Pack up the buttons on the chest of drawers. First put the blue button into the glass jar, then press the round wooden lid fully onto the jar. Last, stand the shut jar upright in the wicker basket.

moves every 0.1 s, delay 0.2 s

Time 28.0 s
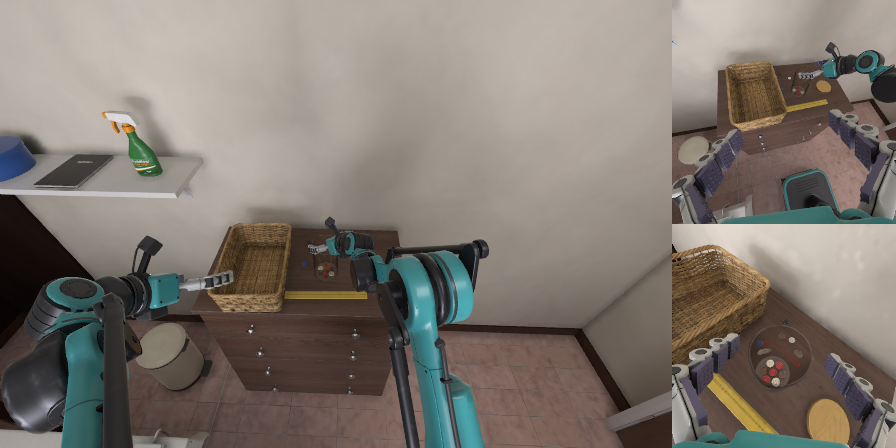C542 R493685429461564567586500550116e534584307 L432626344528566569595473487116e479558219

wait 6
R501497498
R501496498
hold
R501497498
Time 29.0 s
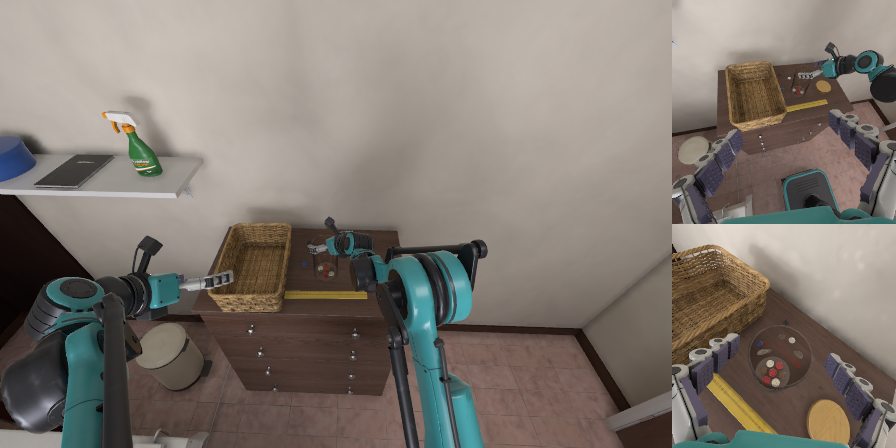C542 R493685429461564567586500550116e534583307 L432626344528566569595473487116e479558219

hold
hold
R501506500
R500515501
R499525502
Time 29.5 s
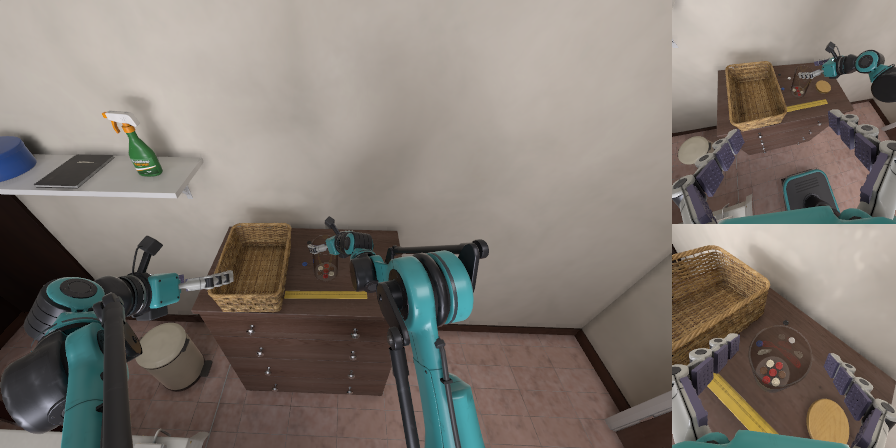C542 R493685429461564567586500550116e534583307 L432625344528566569595473487116e479558219

R498531503499500500500
R498531503
R498526503
R499517501
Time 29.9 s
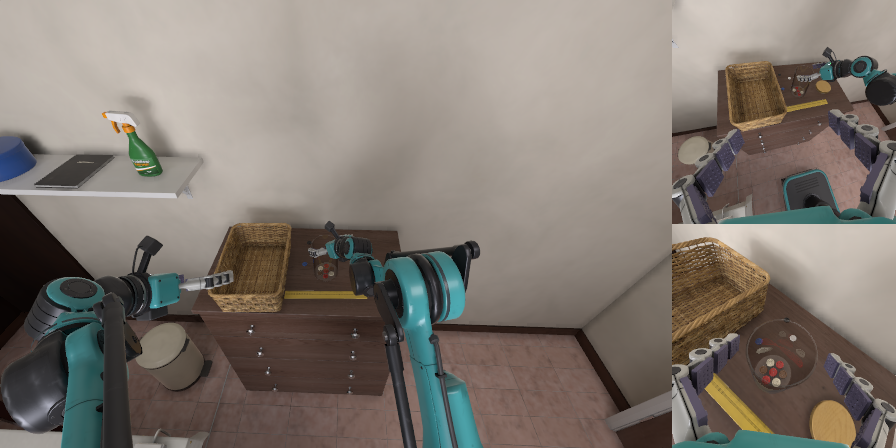C542 R492693430461564567586500550116e533589312 L432625344528566569595473487116e479558219

hold
hold
R501499499500500500468
hold
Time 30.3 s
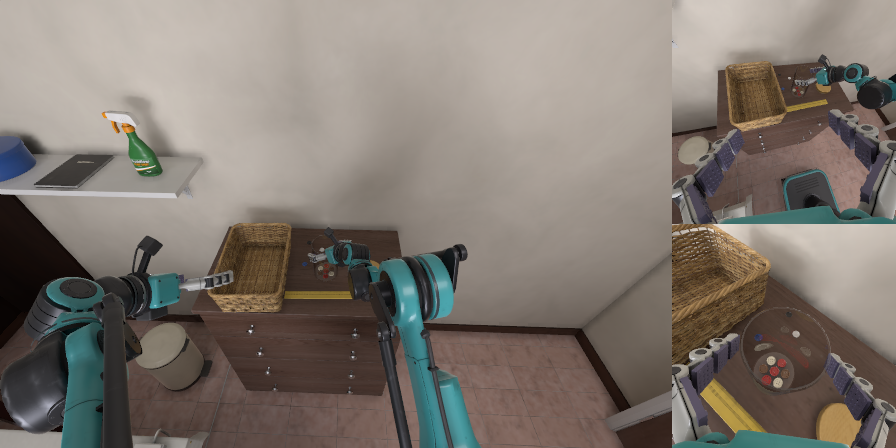C542 R492699431461564566586500550116e532593314 L432625344528566569595473487116e479558219

hold
hold
hold
hold
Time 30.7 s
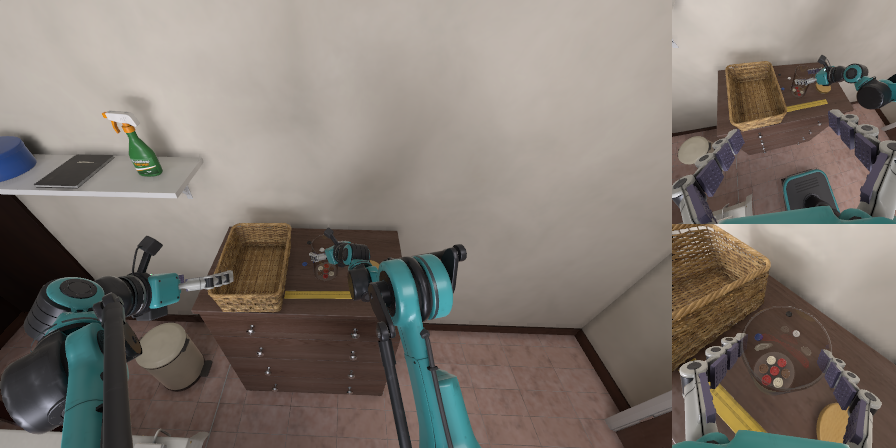C542 R492699431461564566586500551098e532593314 L432625344528566569595473487116e479558219

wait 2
R506493501
R512488504
R521486509
R528489512
R532494513
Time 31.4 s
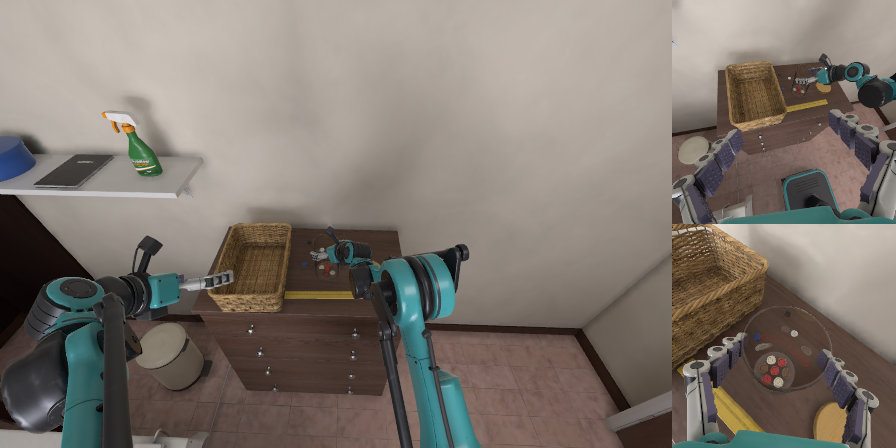C542 R495697432461565566586500551098e534592313 L432626344528566569595473487116e479558218

R530500512
R523505509
R515507505
R507505501
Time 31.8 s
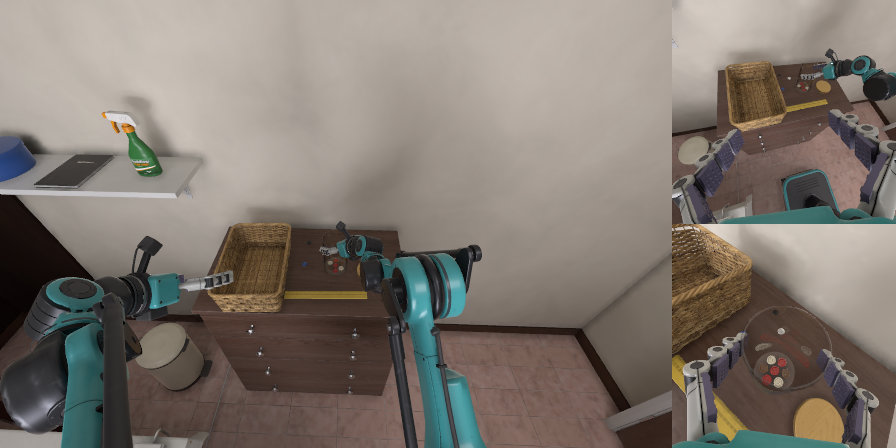C542 R503697436461564566586500551098e538594315 L432625344528566569595473487116e479558218

R503503500500501500517
R501500499
hold
R501499499500500500500
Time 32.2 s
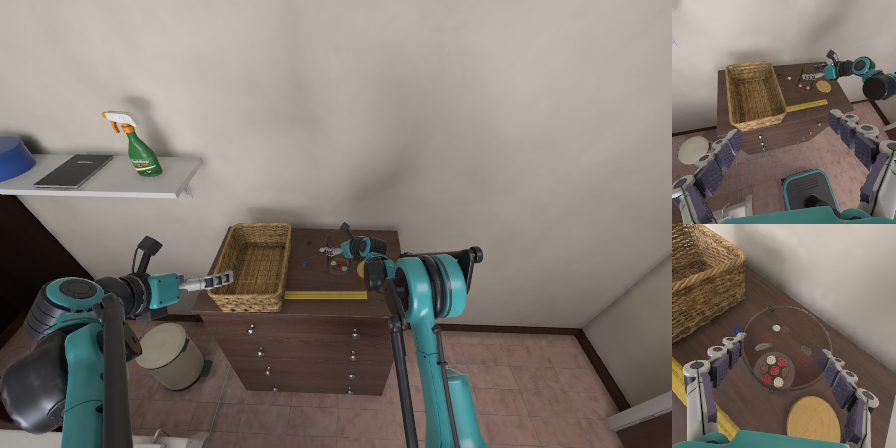C542 R505699437461564566587500550099e539595316 L432625344528566569595473487116e479558219

hold
hold
hold
hold
R503491494
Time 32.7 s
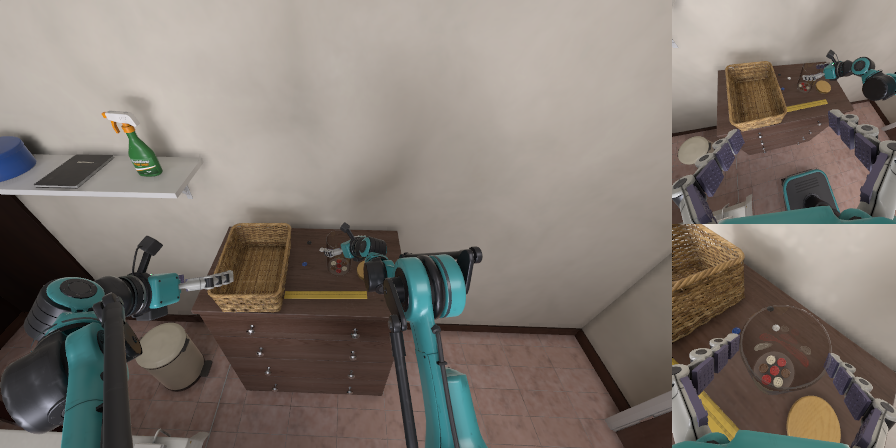C542 R505699437462564566587500550116e539595317 L432625344528566569595473487116e479558219

R506482490
R510469482
R511461477500500500491
R505460475
R493465477500500501470
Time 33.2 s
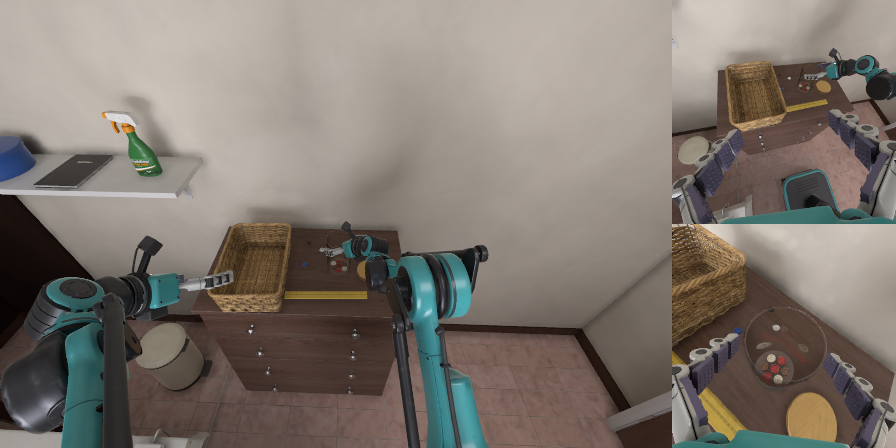C542 R507694434462564566587500550116e540588312 L432626344528566569595473487116e479558218

R473474481501499501500
R454483485501499501465
R440489487
R434494489501499500472
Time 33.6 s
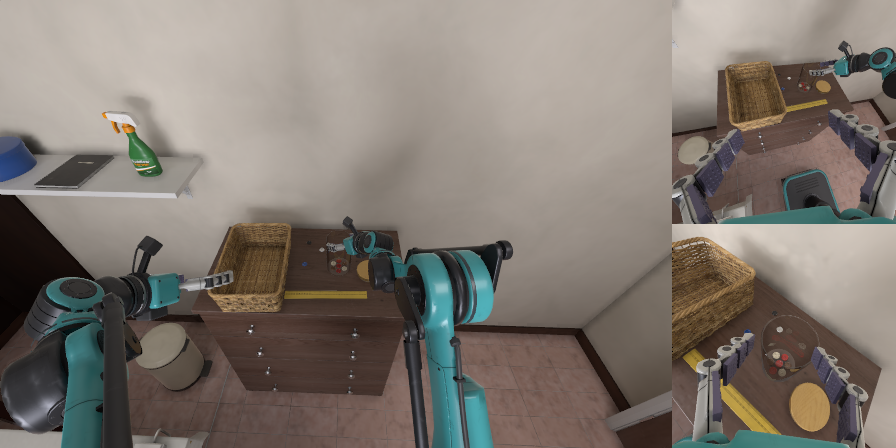C542 R504683428461564566586501550082e538581306 L432625344528566569595473487116e479558219

R436503492
R441513497501499500489
R454525503
R467534509500499501500
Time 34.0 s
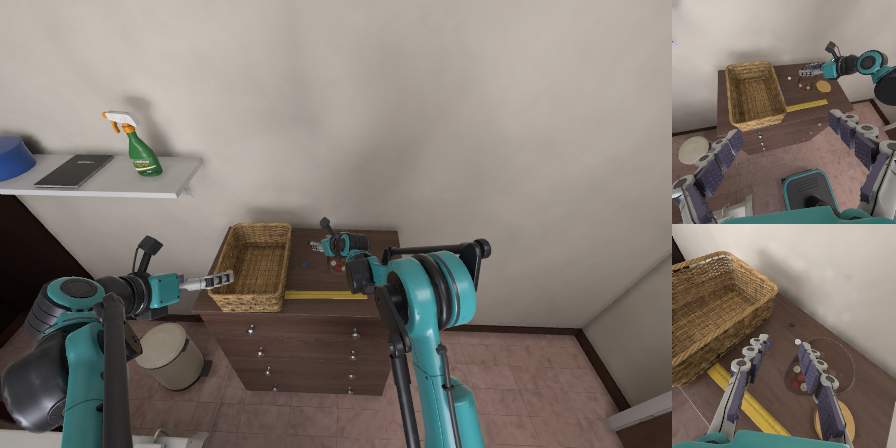C542 R484683424461564566586500551043e529582305 L432625344528566569595473487116e479558219

R481540512
R490541514
R496541514
R498540514
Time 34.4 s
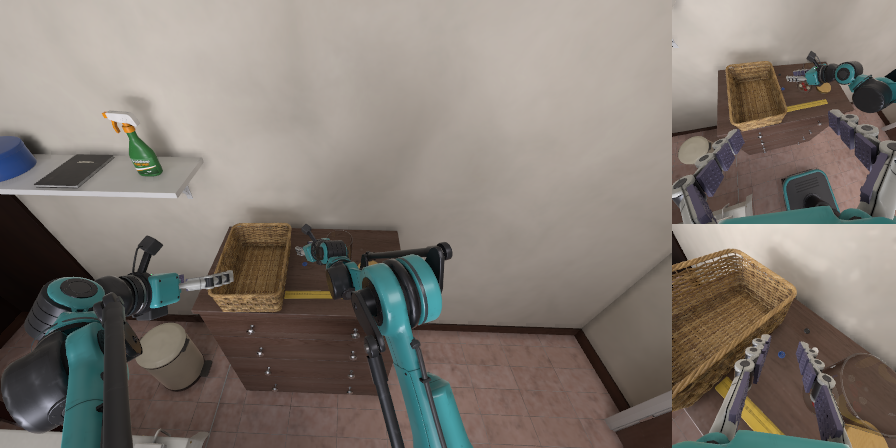C542 R473694427460563566586500552041e524592311 L432626344528566569595473487116e479558219

R499540514
R499541514
R499541515
R499540514
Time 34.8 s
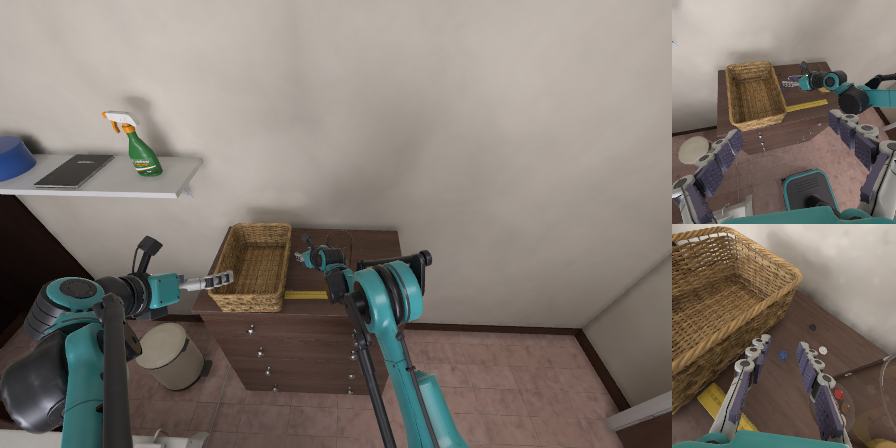C542 R472707432459563566585501552041e522604318 L432625344528566569595473487116e479558219

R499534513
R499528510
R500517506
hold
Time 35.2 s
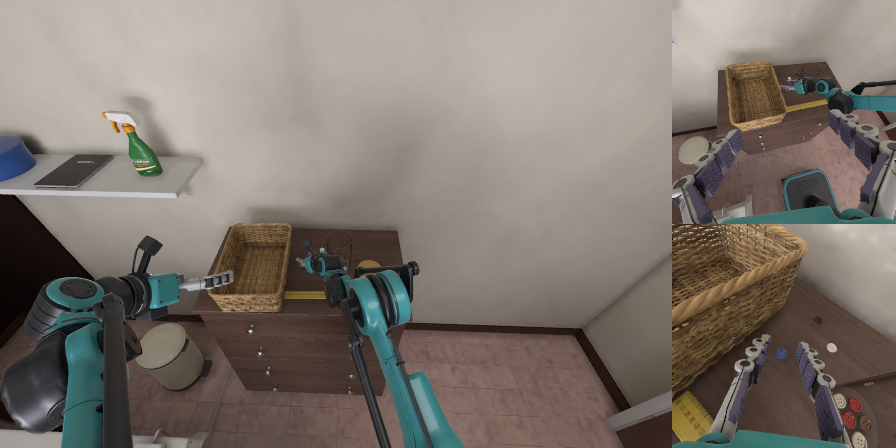C542 R471720437459563566585501552041e521616322 L432626344528566569595473487116e479558219

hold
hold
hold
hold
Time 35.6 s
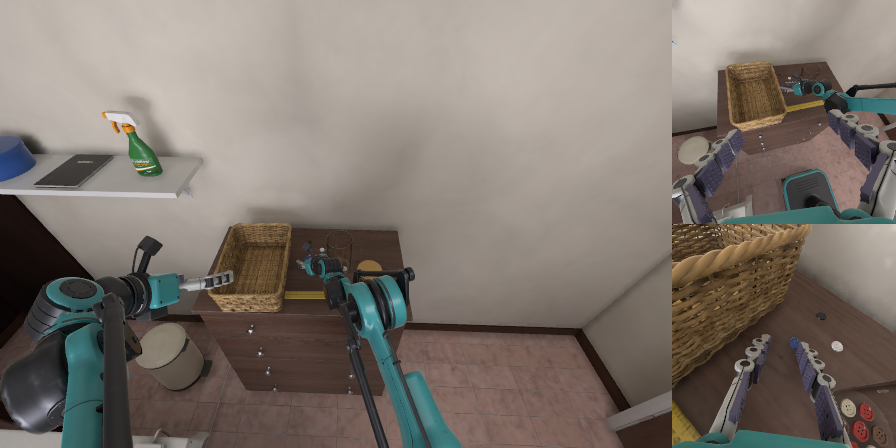C542 R471723438459563566585501552041e521619323 L432625344528566569595473487116e479558219

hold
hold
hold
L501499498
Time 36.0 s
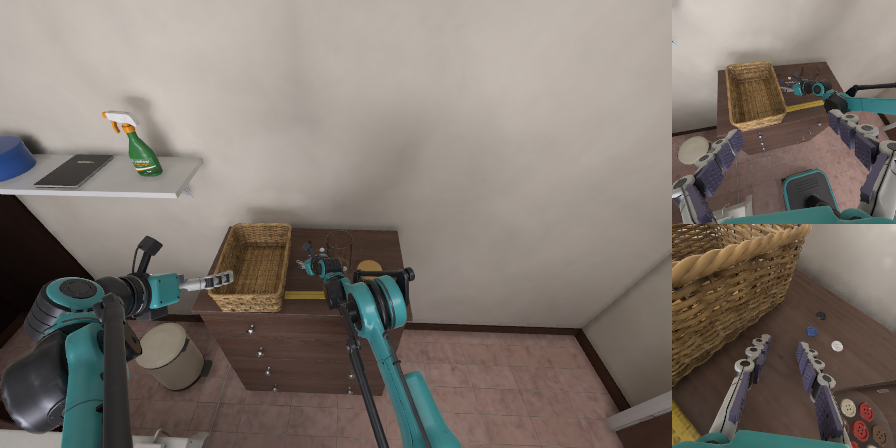C542 R471723438459563566585501552041e521619323 L432626344528566569595473487116e479558219

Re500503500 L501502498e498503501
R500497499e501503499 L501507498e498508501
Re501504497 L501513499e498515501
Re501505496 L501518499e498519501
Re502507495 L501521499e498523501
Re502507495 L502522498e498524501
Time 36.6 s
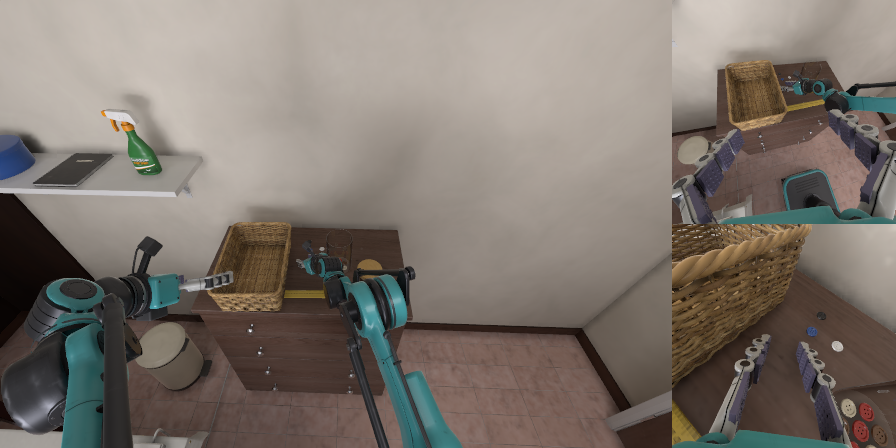C542 R471720438459563566585501552041e521617322 L432626344528566569595473487116e479559219

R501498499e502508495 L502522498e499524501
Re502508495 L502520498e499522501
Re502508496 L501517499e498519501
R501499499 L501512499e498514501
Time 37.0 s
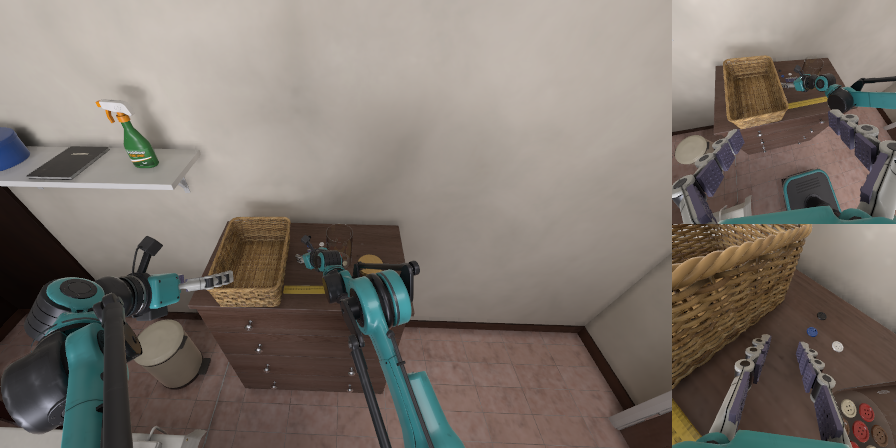C542 R471713438460563566585501552041e522611320 L432626344528566569595473487116e479559219

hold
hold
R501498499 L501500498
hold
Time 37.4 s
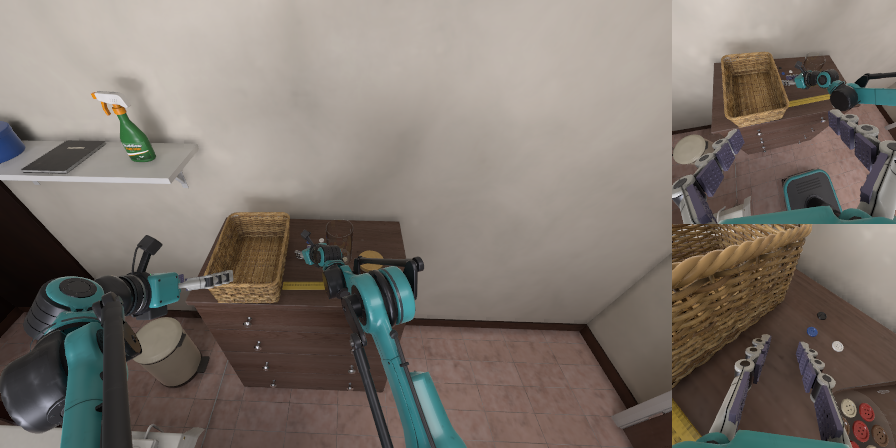C542 R471708438459563566585501552041e522607319 L432625344528566569595473487116e479558219

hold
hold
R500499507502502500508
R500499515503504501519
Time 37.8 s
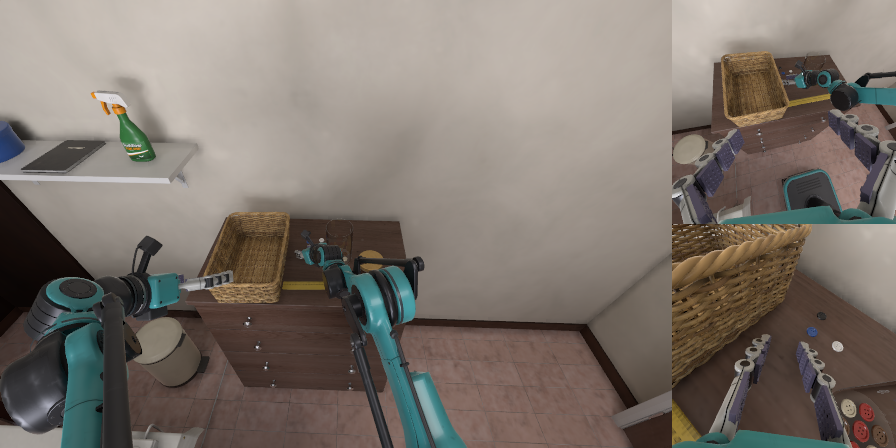C542 R471708438459563566585501552041e522607319 L432625344528566569595473487116e479558219

R499499525504506502500
R498499530505507502523
R498499529505507502500
R498499525504507502500
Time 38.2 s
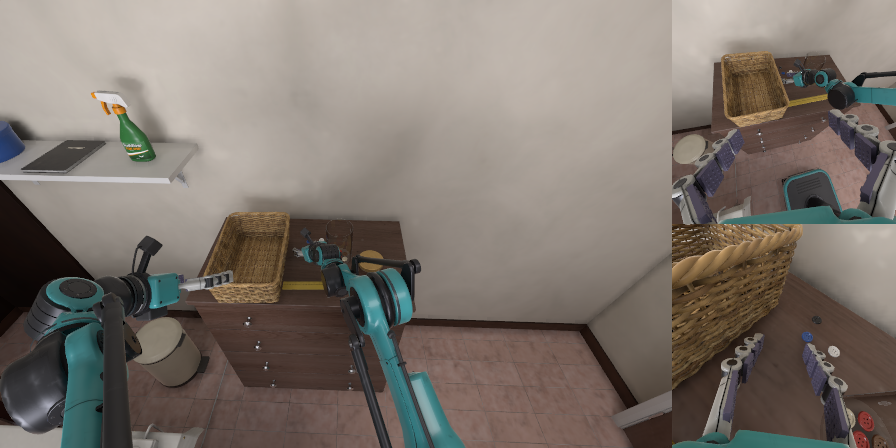C542 R470709445462561570588500548067e521612321 L432625344528566569595473487116e479558219

R499498516
R500498509502503501500
hold
R501498500
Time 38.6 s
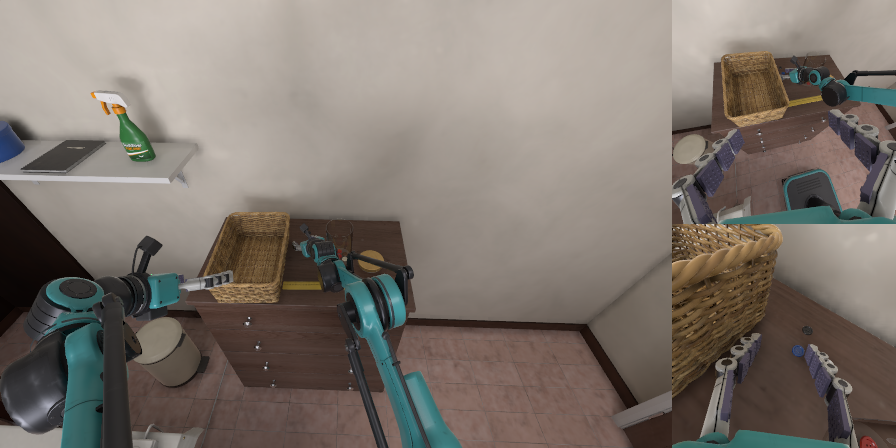C542 R470709451465558574591500542067e520617322 L432625344528566569595473487116e479558219

hold
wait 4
R501499500500500500503
R501500502
R500501504501500500505
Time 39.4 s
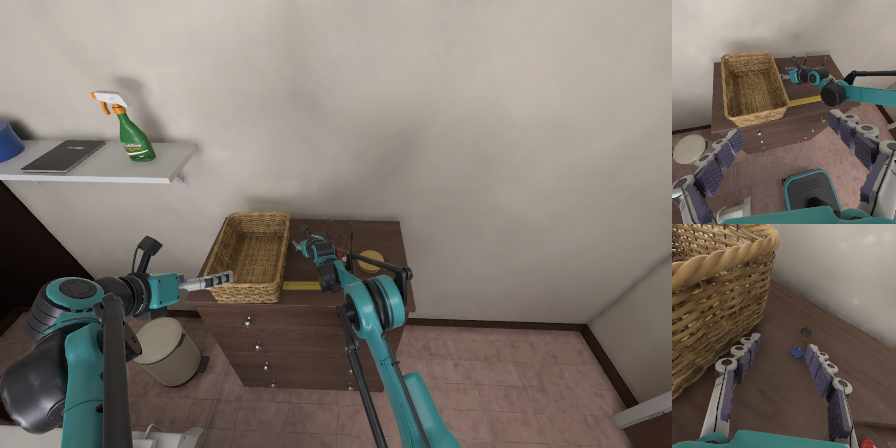C542 R470709452466557575591500542067e520618322 L432625344528566569595473487116e479558219

R500501505
R500502505501500501500
R500502505
R501504504
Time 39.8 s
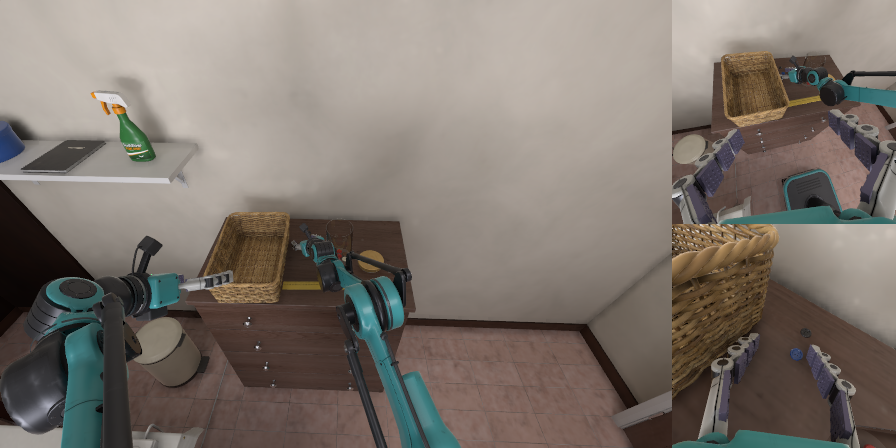C542 R469710453466557575591500542072e520620322 L432625344528566569595473487116e479558219

R501504502
R501505500
R501505499
R501506499
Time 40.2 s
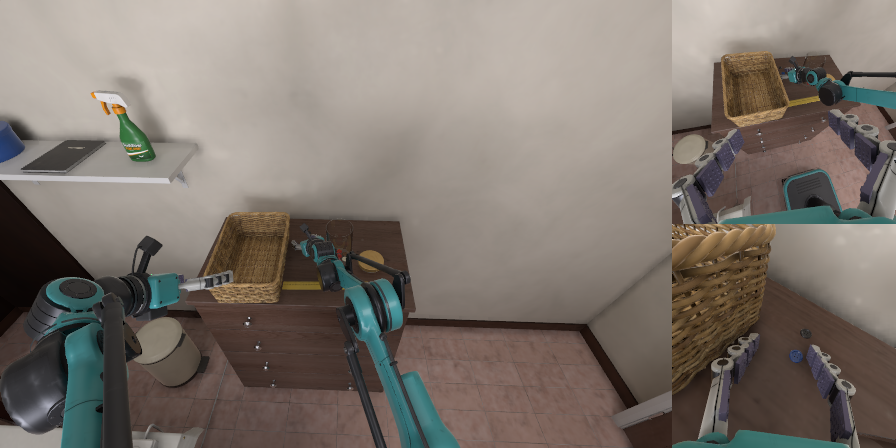C542 R469712455465556575591500542072e520623323 L432625344528566569595473487116e479558219

R501506499
R501498499500500500490
R501498499500500500490
R501498499499500500490
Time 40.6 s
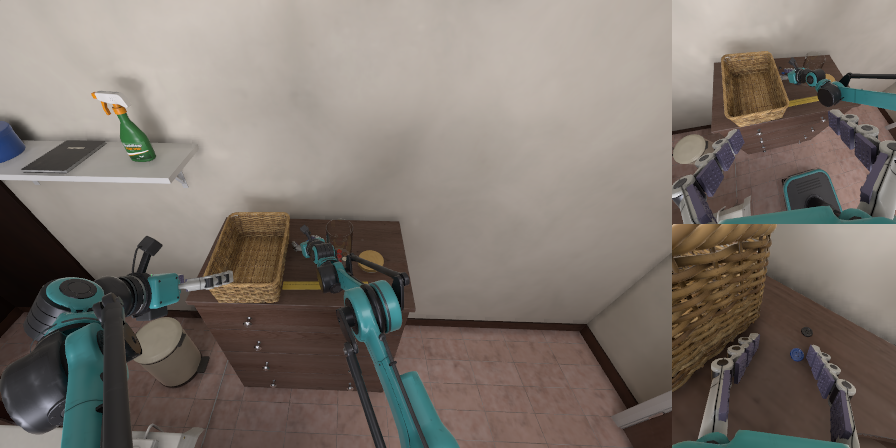C542 R469713455465555576591500542072e520624324 L432625344528566569595473487116e479558219

hold
R501499499499500500490
R501499499500500500490
R500500499500500500460
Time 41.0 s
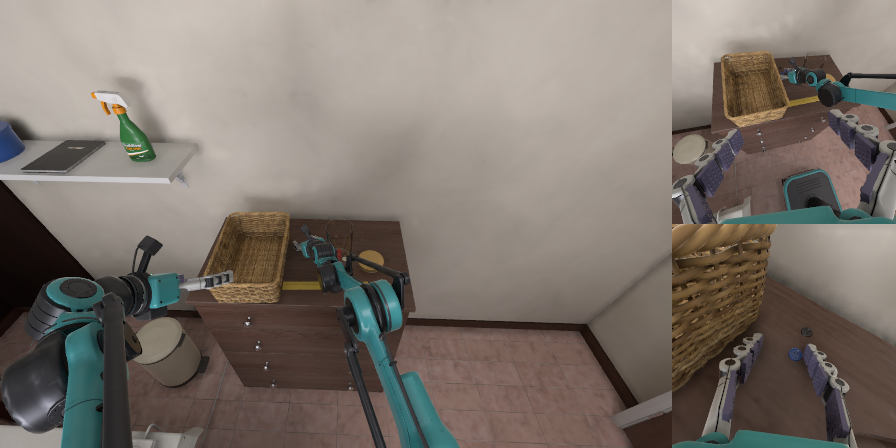C542 R469712455465556575591500542053e520623323 L432625344528566569595473487116e479558219

R500500499500500500490
R500500499499500500490
R501500500499500500479
hold
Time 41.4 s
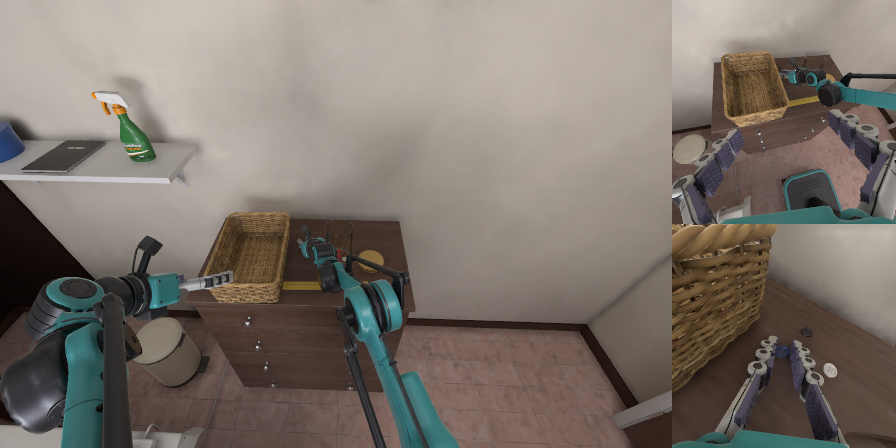C542 R469712455465556576591500542025e520623324 L432625344528566569595473487116e479558219

hold
R500500499500500500500
hold
hold
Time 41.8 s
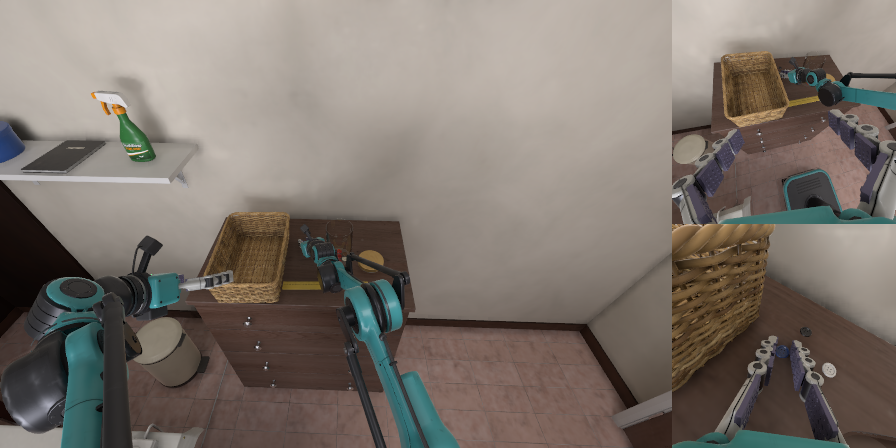C542 R469712455465556575591500542020e520623323 L432625344528566569595473487116e479558219

R501498499
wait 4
R500497499
R499490496
R497480493498499499500
R496465487496499498500
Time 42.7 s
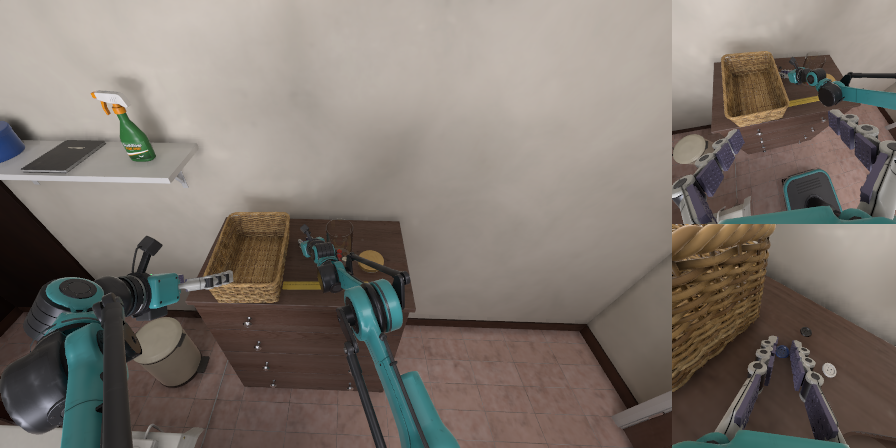C542 R469711454465556575591500542020e520622323 L432625344528566569595473487116e479558219

R497451483493499497500
R501440480491499496500
R505434480489499495500
R510431481486499494500
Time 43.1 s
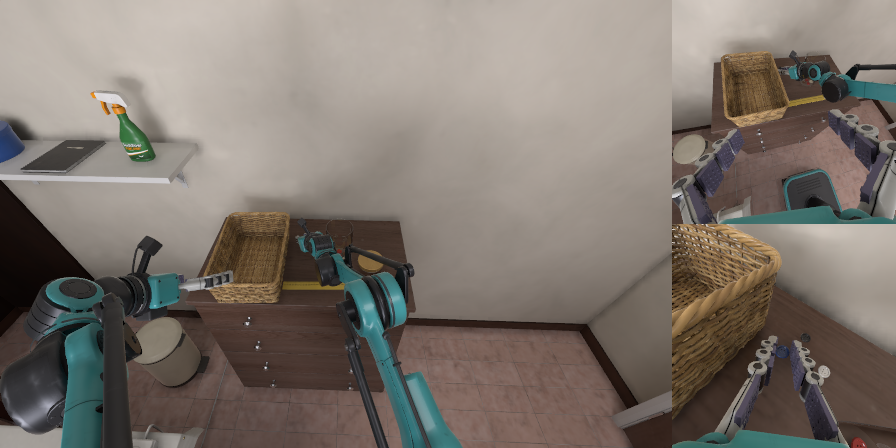C542 R468699450466561571591500543020e520610319 L432625344528566569595473487116e479558219

R513430483484499492500
R519431485482499491500
R524435486481499491500
R534445486482500491500
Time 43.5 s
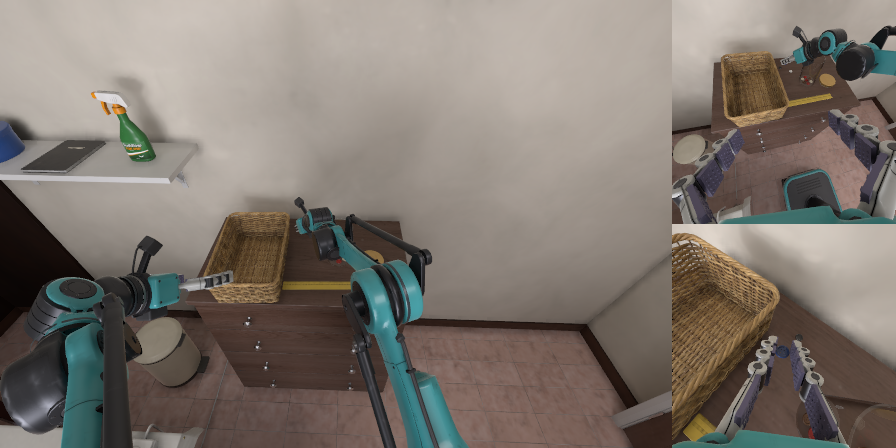C542 R472678445471575560590500544020e523595313 L432625344528566569595473487116e479558219

R543458486482500492500
R551474486484500493500
R555487487486500493500
R556497489488500494500
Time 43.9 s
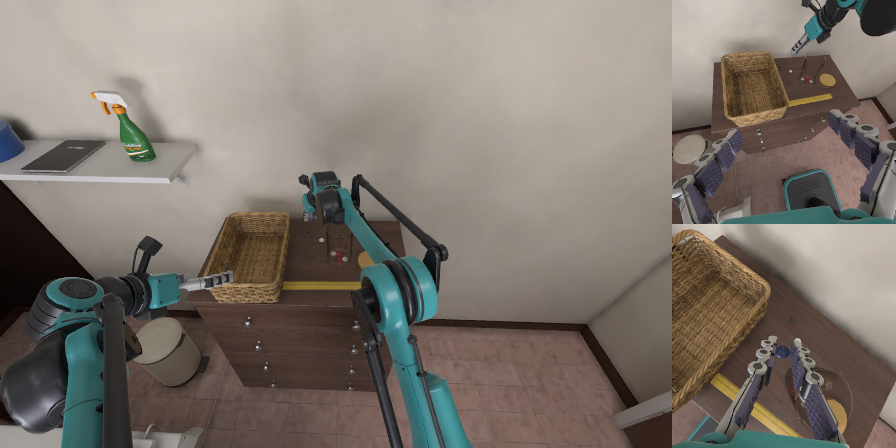C542 R483663441479588543590500544020e527592312 L432626344528566569595473487116e479558219

R554502490489500494500
R547504492490500495500
R537503493492500496500
R523502495
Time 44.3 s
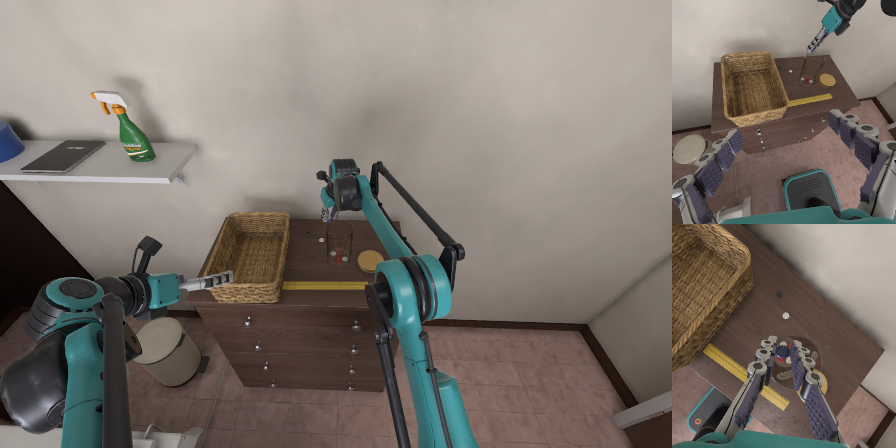C542 R500663438484593532590500544020e532592313 L432625344528566569595473487116e479558219

hold
hold
hold
R501498499
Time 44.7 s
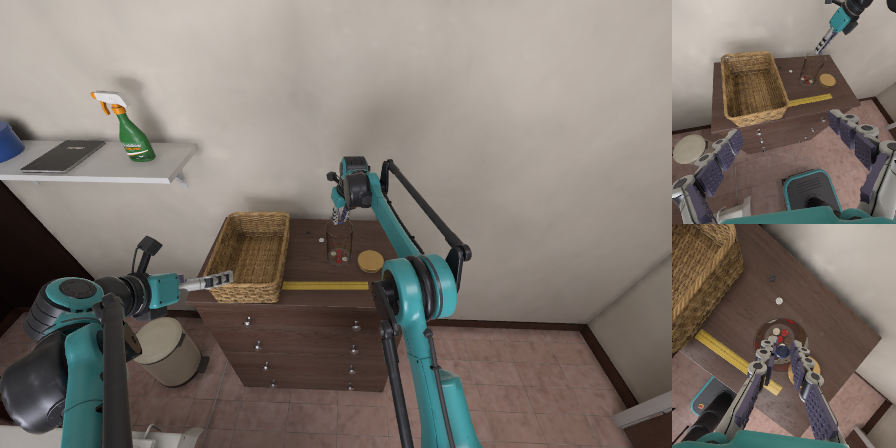C542 R505664437486595528590500544020e534593314 L432625344528566569595473487116e479558219

hold
R501503500
R500512500
R499524502
R499534503
R498539504
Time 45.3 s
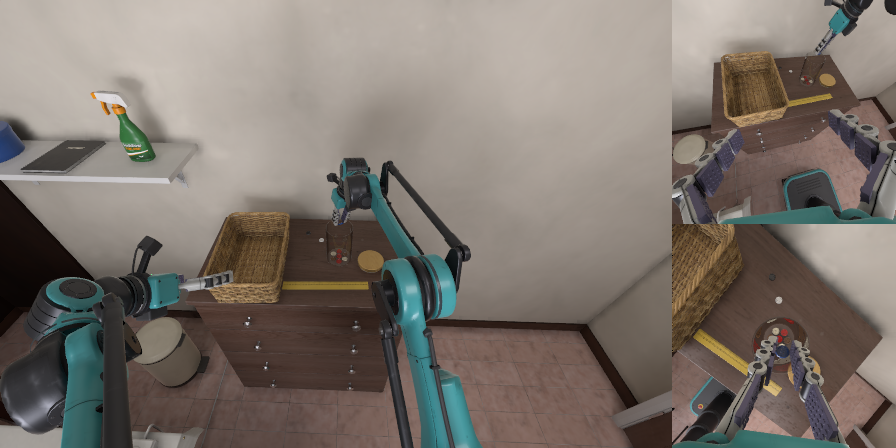C542 R505668437486595528590500544020e534594315 L432625344528566569595473487116e479558219

R499541503
R498540503
R499540503
R498537503
